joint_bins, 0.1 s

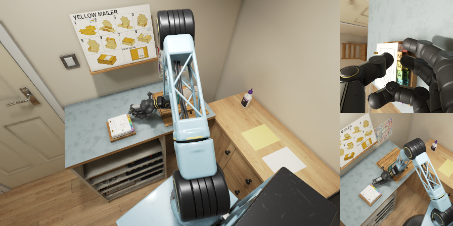R joints 30 52 -1 117 97 58 -3, 703 -107 88, 60 62 -51, -14 -54 -83, 10, tips 0 -17 176, 30 19 178, 0 17 175, -30 -25 119. Torso joints 617. Camera 1 154 905, 51 -41 -76, -63 -78 0

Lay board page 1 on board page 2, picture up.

128 124 124 128 119 127 122 19 128 128 128 128 128 128 128 128 128 128 128 128 128
